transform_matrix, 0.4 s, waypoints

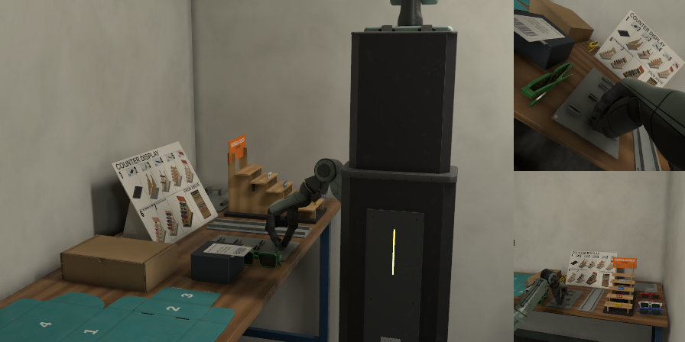R 166 365 33, 0 8 -100, 1 100 8, 0, tips 19 46 149, 31 64 150, 8 65 149, -13 49 75. Base. Camera -1645 -138 656, 93 30 -21, 30 -95 -1
matrix: -1.000 0.014 0.003 0.166 0.014 0.997 0.075 0.365 -0.002 0.075 -0.997 0.033; gripper: 0.000; thumb: 0.019 0.046 0.149; index: 0.031 0.064 0.150; middle: 0.008 0.065 0.149; ring: -0.013 0.049 0.075
base: 0.000 0.000 0.000

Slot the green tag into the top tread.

matrix: -1.000 0.013 0.003 0.190 0.014 0.997 0.076 0.379 -0.002 0.076 -0.997 0.055; thumb: 0.020 0.059 0.145; index: 0.030 0.058 0.148; middle: 0.007 0.059 0.146; ring: -0.013 0.050 0.073
